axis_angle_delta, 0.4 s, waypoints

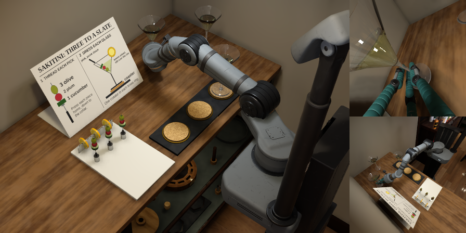R 840 -296 51, 62 -60 -50, -70 -72 0, 15. Camera -268 945 1369, 42 -54 -73, -78 -62 1

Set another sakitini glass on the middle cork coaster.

position: -2.1 0.8 2.6; rotation: -0.01 0.00 -1.00 2.7; gripper: 1.0
